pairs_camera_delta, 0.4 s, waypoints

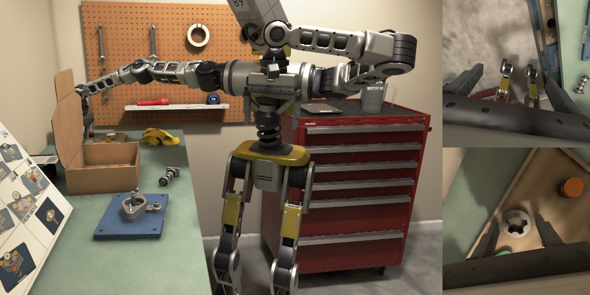R -625 -41 1529, -19 89 41, 55 -25 79, 63. L 123 -64 866, -1 95 31, -93 -13 35, 110. Base. Camera 472, 1 -95 -31

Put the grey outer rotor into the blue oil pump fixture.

R: position x=+0 y=+1 z=+0 grip=-20 | L: position x=+0 y=+0 z=+0 | base forward=+0 left=+0 turn_left=+0.0
